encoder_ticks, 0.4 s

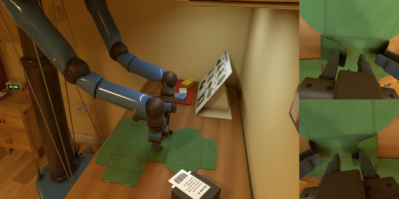R joints -6 33 46 20 -82 -8, 595 -87 55, -7 34 -94, 17 -92 -34, 45. L joints -14 25 60 19 -77 21, 576 23 56, 6 -34 -94, 17 -92 34, 45. Torso joints 753. Base. Camera 900 -816 679, -38 80 -47, 90 43 0
1983,2422,2573,2278,1120,1957,45,1892,2327,2733,2260,1172,2287,45,753,0,0,2048

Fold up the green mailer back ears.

1971,2446,2485,2283,1184,1944,45,1881,2348,2654,2264,1230,2278,45,753,0,0,2048
